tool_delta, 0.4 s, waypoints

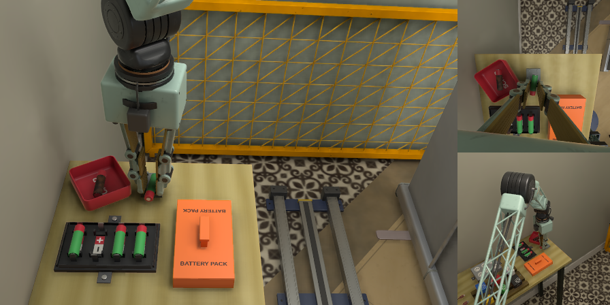R -102 670 631, 0 100 0, 99 0 -11, 23. Camera 711, 4 68 73, 100 -6 0

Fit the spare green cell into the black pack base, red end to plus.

R500501503500500500477
